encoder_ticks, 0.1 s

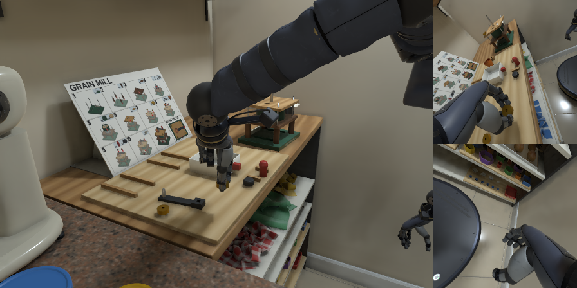R joints -24 11 -6 50 26 -11 -14, 96 -290 488, -37 0 -93, 93 0 -37, 60, tips 15 9 125, 21 84 126, 4 85 125, -12 85 122, -28 87 109. L joints 57 111 -90 96 145 -49 -92, 294 555 996, 0 0 -100, -69 72 0, 19, tips 15 -29 124, 24 -62 125, 7 -64 125, -11 -43 56, -22 -42 51. Torso joints 799. Camera -155 956 1308, 71 -61 -35, -65 -76 -1
1774,2178,1974,2616,2348,1928,1893,60,15,9,125,21,84,126,4,85,125,-12,85,122,-28,87,109,2694,3311,1022,3140,3697,1485,998,19,15,-29,124,24,-62,125,7,-64,125,-11,-43,56,-22,-42,51,799

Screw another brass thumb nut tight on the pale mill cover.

1774,2178,1975,2616,2348,1927,1893,60,15,9,125,21,84,126,4,84,125,-12,85,122,-27,87,109,2662,3332,1104,3226,3645,1528,1137,4,16,-45,119,23,-54,122,6,-55,122,-11,-43,56,-21,-41,51,799
